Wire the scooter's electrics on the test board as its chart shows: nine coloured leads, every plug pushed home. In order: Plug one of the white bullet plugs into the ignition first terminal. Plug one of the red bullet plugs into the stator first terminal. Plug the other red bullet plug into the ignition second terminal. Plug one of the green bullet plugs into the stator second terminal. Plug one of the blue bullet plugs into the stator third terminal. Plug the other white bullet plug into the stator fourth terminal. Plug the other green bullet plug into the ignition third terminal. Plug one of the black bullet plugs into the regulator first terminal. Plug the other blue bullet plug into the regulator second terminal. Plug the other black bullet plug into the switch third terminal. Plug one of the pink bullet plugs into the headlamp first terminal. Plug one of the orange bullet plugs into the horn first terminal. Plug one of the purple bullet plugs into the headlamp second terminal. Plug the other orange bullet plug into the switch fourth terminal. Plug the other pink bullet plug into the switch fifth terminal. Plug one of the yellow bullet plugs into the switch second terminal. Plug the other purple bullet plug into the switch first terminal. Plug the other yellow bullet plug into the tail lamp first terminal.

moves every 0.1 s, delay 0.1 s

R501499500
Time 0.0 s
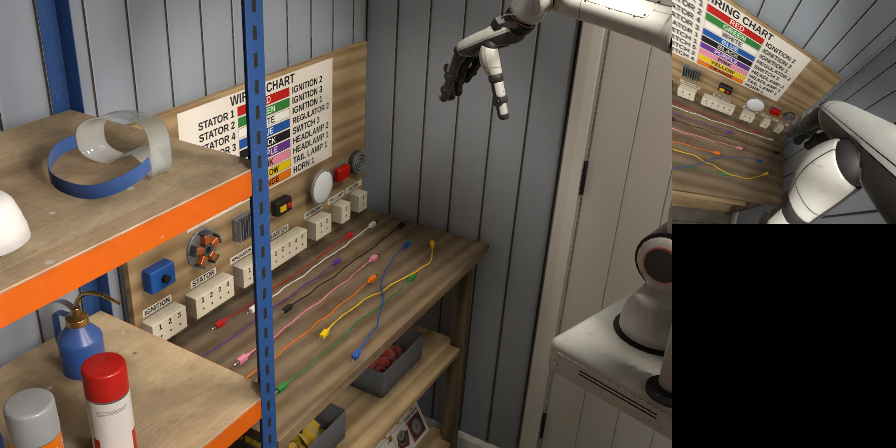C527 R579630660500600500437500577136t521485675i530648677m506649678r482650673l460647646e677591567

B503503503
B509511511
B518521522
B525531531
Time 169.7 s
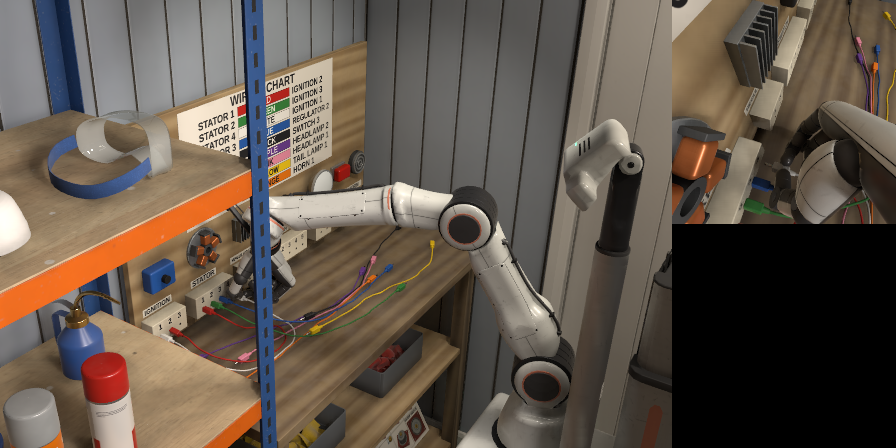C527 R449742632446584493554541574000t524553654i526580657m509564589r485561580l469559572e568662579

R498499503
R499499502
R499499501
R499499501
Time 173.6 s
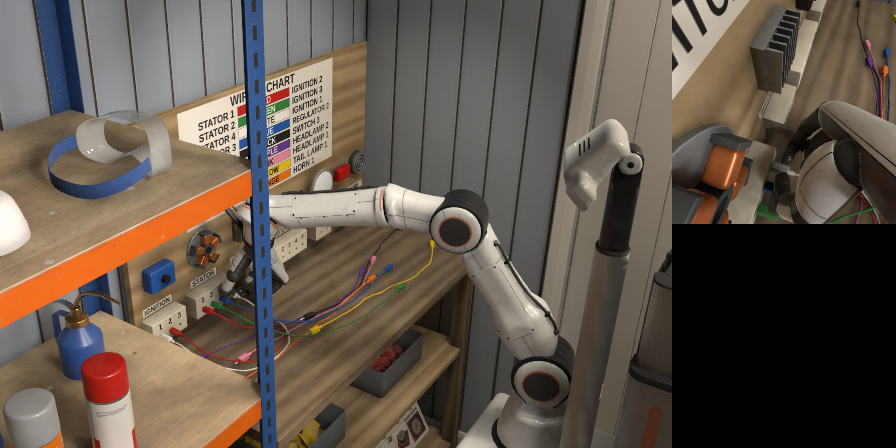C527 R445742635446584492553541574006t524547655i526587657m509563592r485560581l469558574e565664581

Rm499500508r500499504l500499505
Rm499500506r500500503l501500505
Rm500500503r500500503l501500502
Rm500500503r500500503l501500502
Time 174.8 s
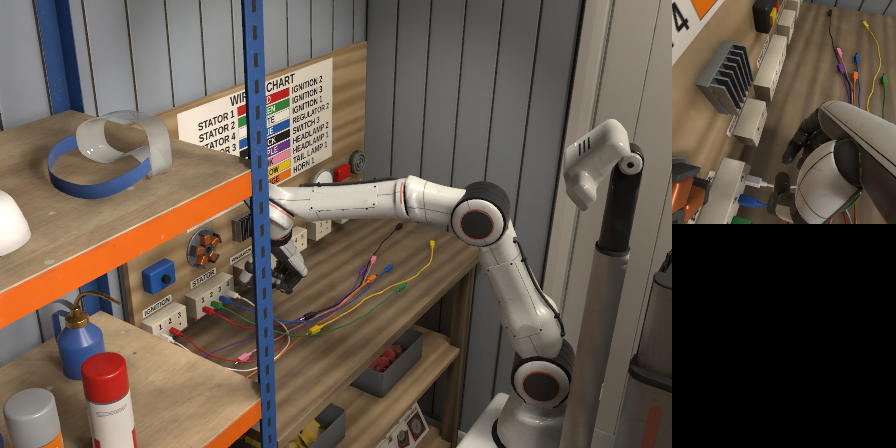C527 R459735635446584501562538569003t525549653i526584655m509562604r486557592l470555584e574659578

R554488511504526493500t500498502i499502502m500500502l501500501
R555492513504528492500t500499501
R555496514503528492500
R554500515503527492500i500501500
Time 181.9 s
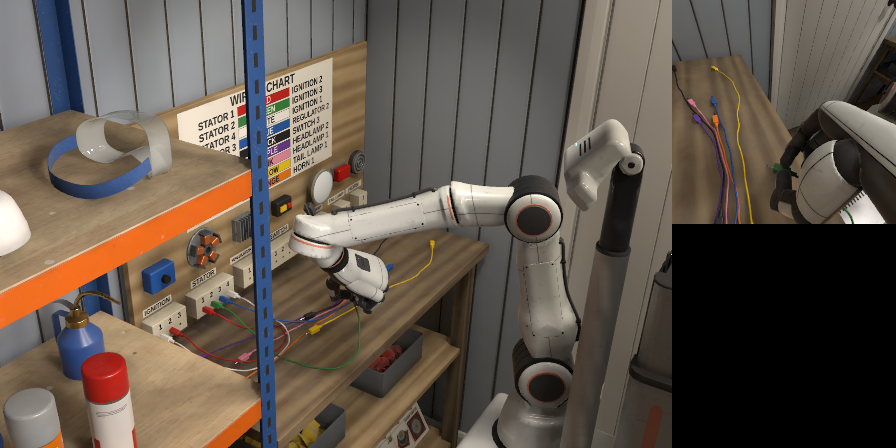C527 R511733618480590540596511524000t523553654i526580657m509564589r486561580l469559572e594652568

R451497469498483505500
R450498470498483505500
R449500471497482505500
R448501473497482505500
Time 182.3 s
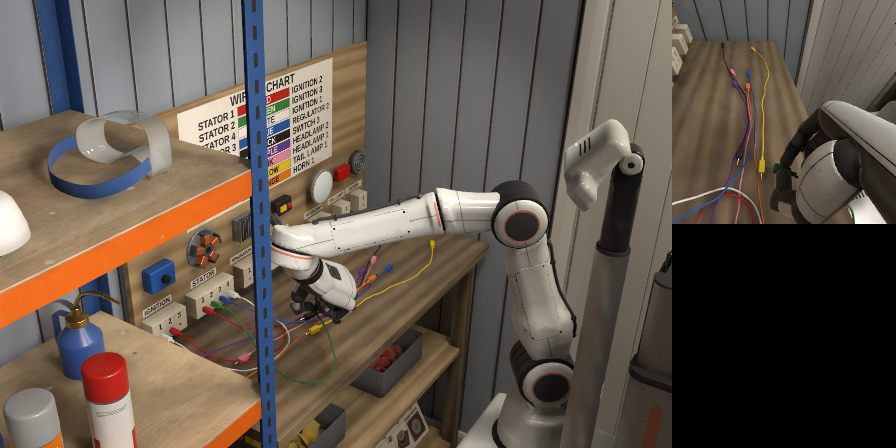C527 R490732603467589532588516546000t523553654i526580657m509564589r486561580l469559572e586653566

R448502476497482505500
R446504478497482504500
R445506483497482504500
R444509489497482505500
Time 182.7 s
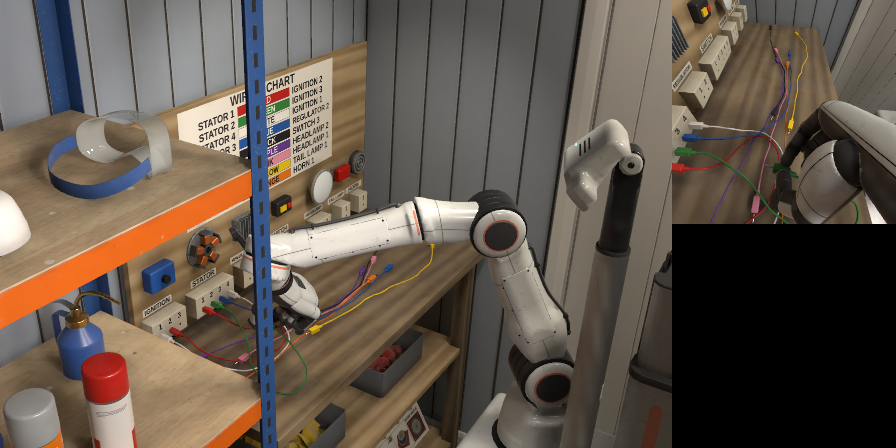C527 R466733591457588518573522565000t523553654i526580657m509564589r486561580l469559572e575657563

R445511499497482505500
R448512508497484504500
R457511517497490504500
R465510522499494503500
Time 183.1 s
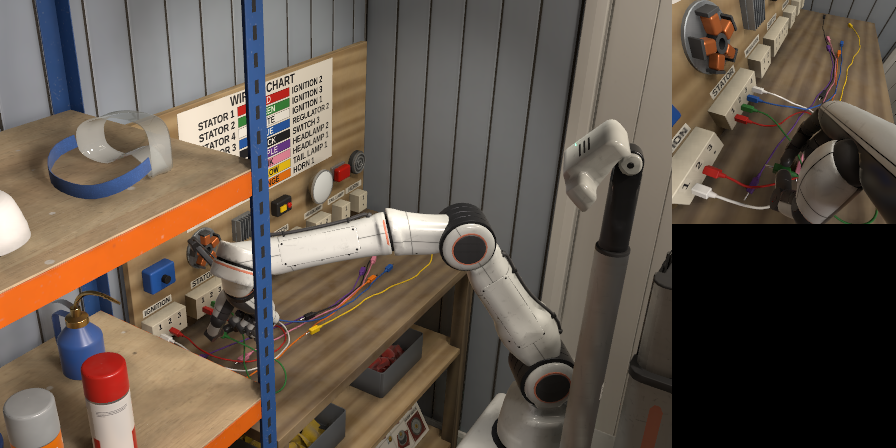C527 R442738589451587504554527580000t523552654i526580657m509564589r486561580l469559572e562664563

R476508523
R484505520
R492502512
hold
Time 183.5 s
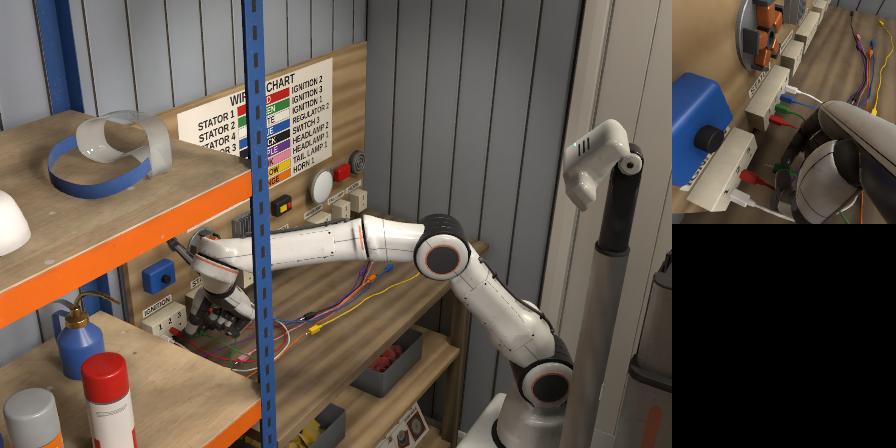C527 R430742597450587500549528582000t523552654i526580657m509564589r486561580l469559572e554671567

hold
hold
R501499501500500501500
hold
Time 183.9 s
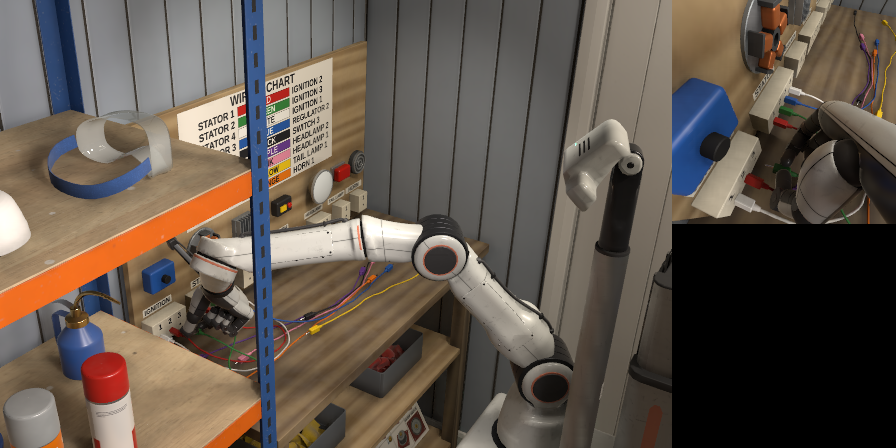C527 R430742598449586500549529582000t523552654i526580657m509564589r486561580l469559572e553671567

R499499502499502500500
R497499503499504499500
R496499504499504499500
R497499503499503500500
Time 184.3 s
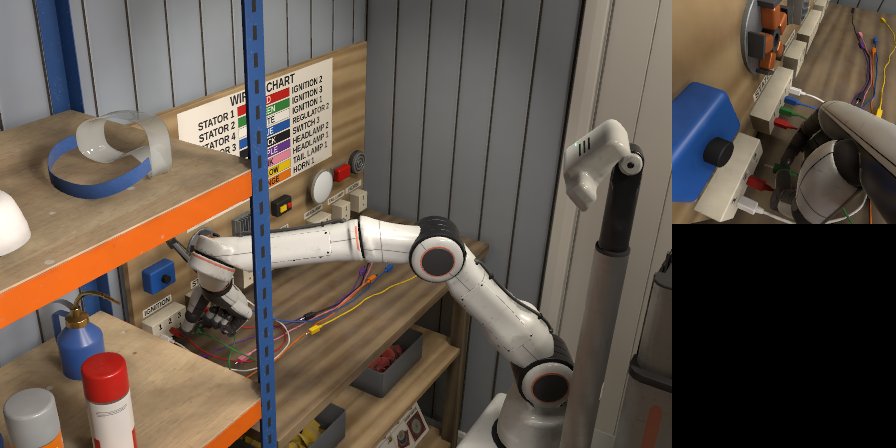C527 R429742599449586501552529581000t523552654i526580657m509564589r486561580l469559572e551672567

R497499503
R497500503500501500500
R497499503
R497498503
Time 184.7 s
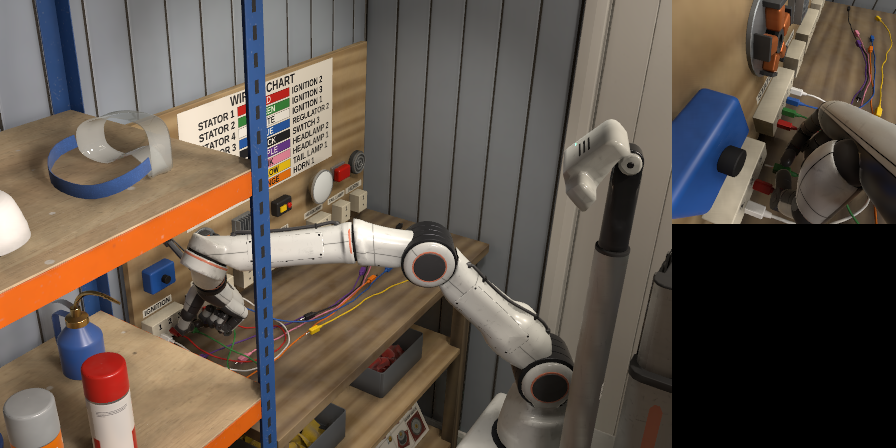C527 R427743600450587502554530579000t523552654i526580657m509564589r486561580l469559572e548675568

R498498503
R498500502
R499499502t506520490
R499499502
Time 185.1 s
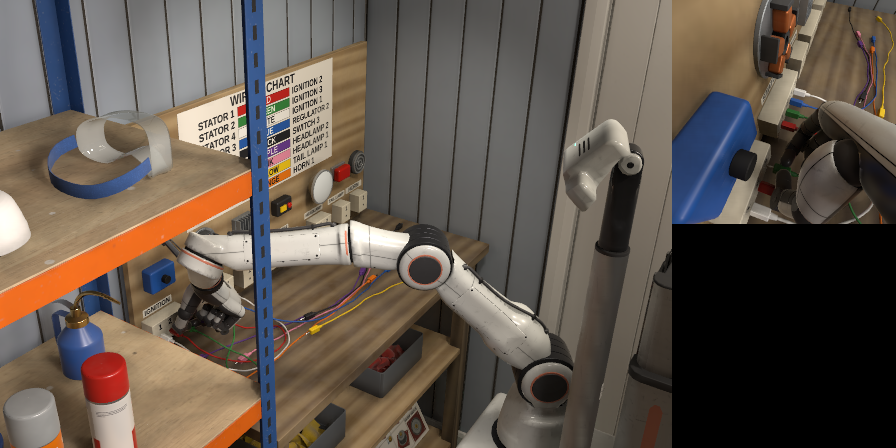C527 R425743601450587502554530579000t523553654i526580657m509564589r486561580l469559572e547677568

hold
hold
R499499502
R497499503
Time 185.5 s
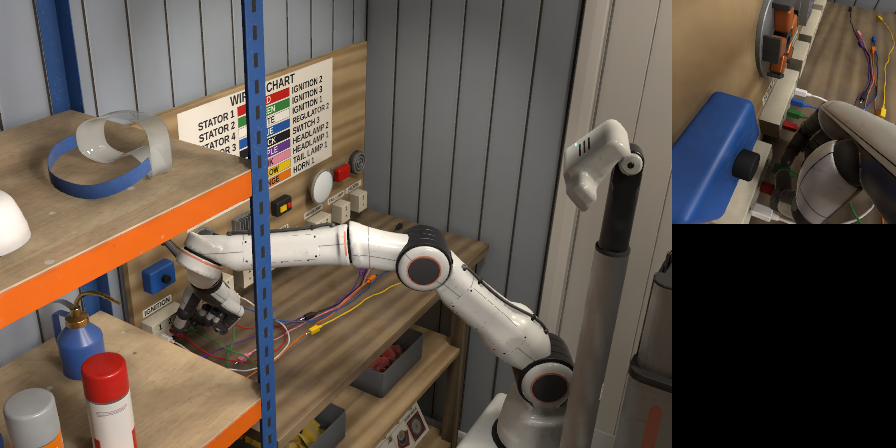C527 R425743601450587502554530579000t523552654i526580657m509564589r486561580l469559572e547677568

R496499504
R496499504
R495500505
R494500506
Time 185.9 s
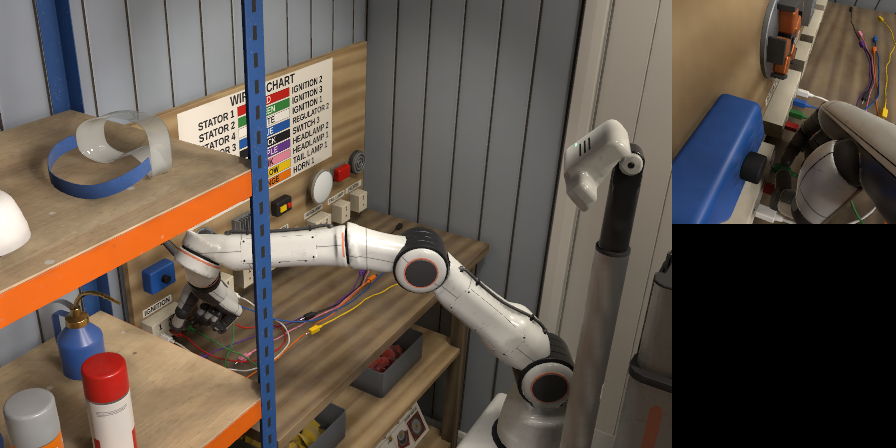C527 R424743602450587502554530578000t524553654i526580657m509564589r486561580l469559572e545679568

R494500505
R495500505
Rt504520490
hold
